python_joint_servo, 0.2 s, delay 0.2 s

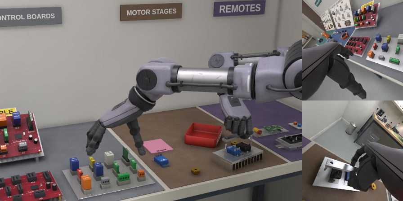R joints 6 22 74 52 -103 -126, 323 -366 943, 0 0 -100, -51 86 0, 3, tips 14 32 108, 22 57 110, 5 44 65, -12 41 57, -27 38 53. L joints 30 -17 54 157 49 -167, 622 -17 1035, 0 0 -100, -100 0 0, 96, tips 15 12 123, 26 -105 124, 5 -106 125, -16 -106 122, -40 -102 103. Torso joints 739. Base. Camera 386 926 1483, 16 -94 -32, -99 -17 2
right.servo_j([0.101, 0.383, 1.287, 0.903, -1.797, -2.191])
right.gripper.move(0.003)
right.move_thumb(0.014, 0.032, 0.108)
right.move_index(0.022, 0.057, 0.110)
right.move_middle(0.005, 0.044, 0.065)
right.move_ring(-0.012, 0.041, 0.057)
right.move_little(-0.027, 0.038, 0.053)
left.servo_j([0.522, -0.304, 0.950, 2.740, 0.863, -2.910])
left.gripper.move(0.096)
left.move_thumb(0.015, 0.012, 0.123)
left.move_index(0.026, -0.105, 0.124)
left.move_middle(0.005, -0.106, 0.125)
left.move_ring(-0.016, -0.106, 0.122)
left.move_little(-0.040, -0.102, 0.103)
torso.move(0.739)
base.move(0.000, 0.000, 0.000)

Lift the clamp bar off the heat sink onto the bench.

right.servo_j([0.073, 0.453, 1.347, 1.103, -1.483, -1.668])
right.gripper.move(0.000)
right.move_thumb(0.017, 0.041, 0.105)
right.move_index(0.021, 0.047, 0.104)
right.move_middle(0.005, 0.045, 0.063)
right.move_ring(-0.012, 0.043, 0.056)
right.move_little(-0.027, 0.040, 0.051)
